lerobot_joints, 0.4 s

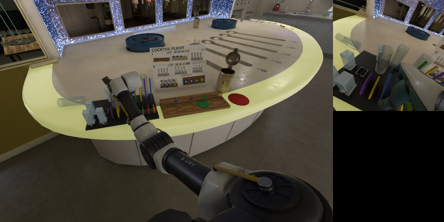R joints 52 -1 63 0 -74 28, 705 -211 108, 11 29 -95, 93 -37 0, 51, tips 15 2 125, 15 91 126, 6 45 63, -10 43 56, -22 42 51. Torso joints 405. Base. Head -35 41. Camera 66 -52 595, 60 -43 -67, -58 -81 1
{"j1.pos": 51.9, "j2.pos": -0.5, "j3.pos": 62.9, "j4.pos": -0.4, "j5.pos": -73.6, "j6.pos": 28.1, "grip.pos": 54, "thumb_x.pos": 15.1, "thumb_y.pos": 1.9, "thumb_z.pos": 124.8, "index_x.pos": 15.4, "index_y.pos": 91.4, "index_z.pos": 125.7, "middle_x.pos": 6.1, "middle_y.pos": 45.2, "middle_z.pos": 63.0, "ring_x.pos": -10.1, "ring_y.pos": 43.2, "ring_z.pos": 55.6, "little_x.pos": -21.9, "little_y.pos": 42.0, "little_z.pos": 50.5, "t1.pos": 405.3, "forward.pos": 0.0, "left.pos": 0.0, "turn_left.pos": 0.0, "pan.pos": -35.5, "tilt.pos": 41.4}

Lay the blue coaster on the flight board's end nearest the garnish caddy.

{"j1.pos": 53.0, "j2.pos": -0.7, "j3.pos": 65.5, "j4.pos": -2.9, "j5.pos": -77.2, "j6.pos": 20.4, "grip.pos": 38, "thumb_x.pos": 15.3, "thumb_y.pos": 12.9, "thumb_z.pos": 124.9, "index_x.pos": 15.2, "index_y.pos": 80.9, "index_z.pos": 125.8, "middle_x.pos": 6.1, "middle_y.pos": 44.4, "middle_z.pos": 63.6, "ring_x.pos": -10.2, "ring_y.pos": 43.7, "ring_z.pos": 55.3, "little_x.pos": -21.3, "little_y.pos": 41.2, "little_z.pos": 51.1, "t1.pos": 405.3, "forward.pos": 0.0, "left.pos": 0.2, "turn_left.pos": 0.0, "pan.pos": -35.4, "tilt.pos": 41.3}
